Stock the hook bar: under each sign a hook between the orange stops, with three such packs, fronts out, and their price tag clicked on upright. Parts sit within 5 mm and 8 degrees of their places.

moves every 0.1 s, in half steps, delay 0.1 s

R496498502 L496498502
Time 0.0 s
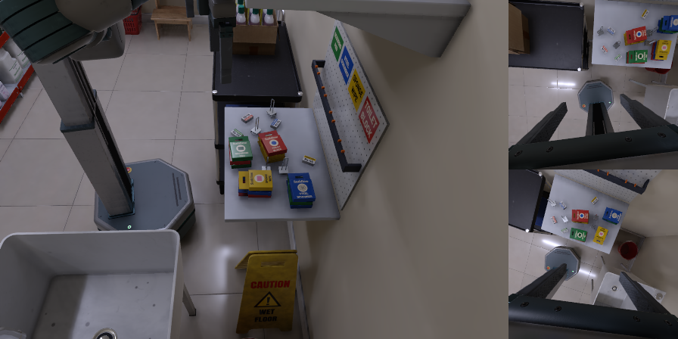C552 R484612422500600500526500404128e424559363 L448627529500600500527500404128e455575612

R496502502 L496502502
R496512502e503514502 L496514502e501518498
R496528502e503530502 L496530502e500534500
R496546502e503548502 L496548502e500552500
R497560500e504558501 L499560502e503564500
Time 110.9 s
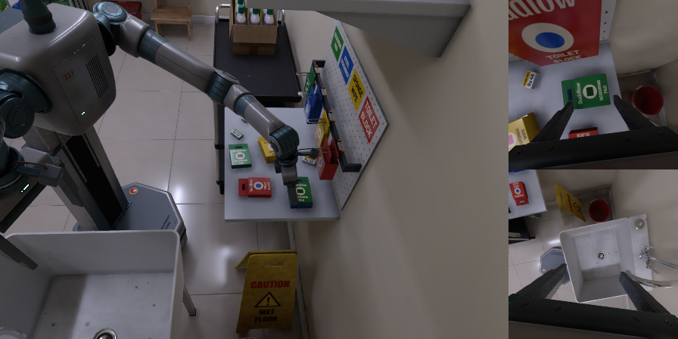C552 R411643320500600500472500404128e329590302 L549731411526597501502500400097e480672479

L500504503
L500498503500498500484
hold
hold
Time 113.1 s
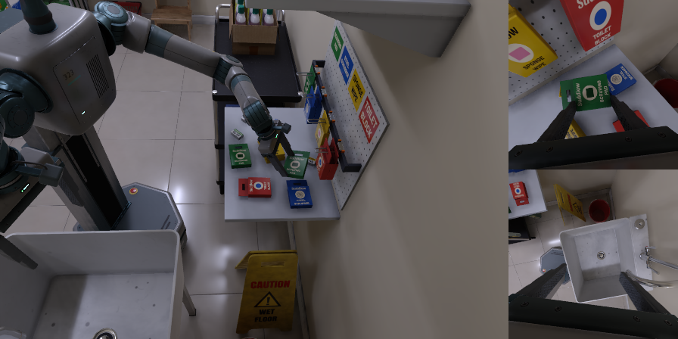C552 R411643321500600500472500404128e329590302 L543721441557582494464518408083e481679530

L462458658536554447500e450468697
L466456659542552444500e436462689
L475454658546548442500e424456682
L488450658548544439500e411452672
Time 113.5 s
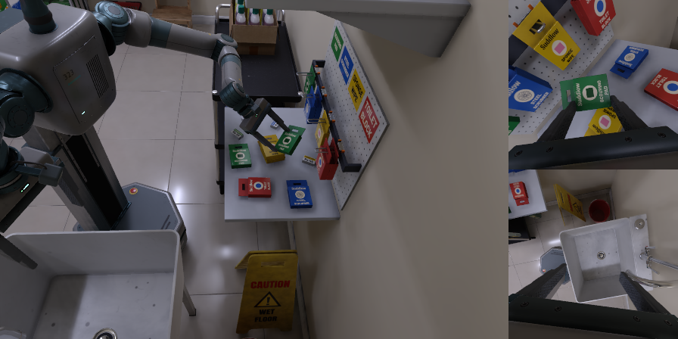C552 R411643321500600500472500404128e329590302 L538714467577563489449549429083e471674562

L502444656552540437500e404446661
L513440658553536435500e397442648
L519438657556532435500
L523438655557526433500
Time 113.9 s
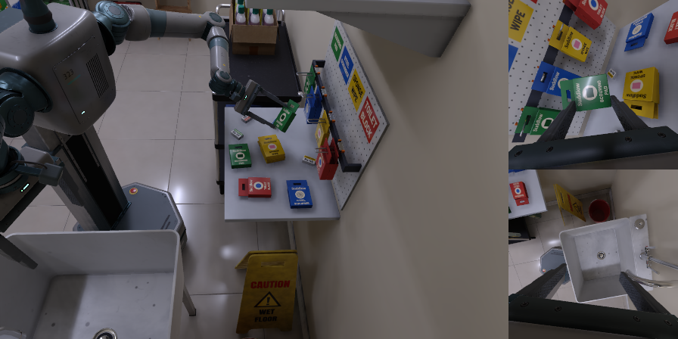C552 R411643321500600500472500404128e329590302 L538706489590540485458578455083e459667581

L524438651558520436500
L523444633551514441500
L524456605541508454500
L524470570528504468500
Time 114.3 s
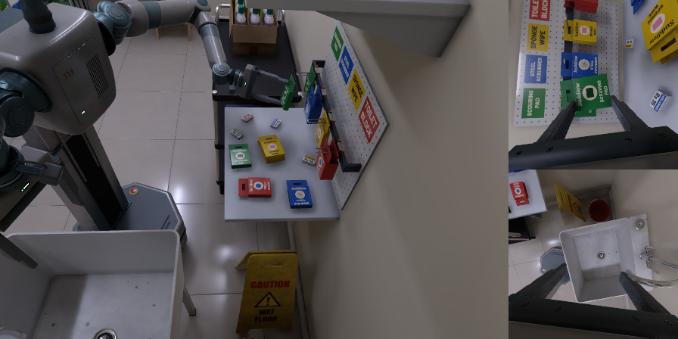C552 R411643321500600500472500404128e329590302 L542697513597512481486598487083e443659598

L520482539516502482500
L514488518507500491500
hold
hold
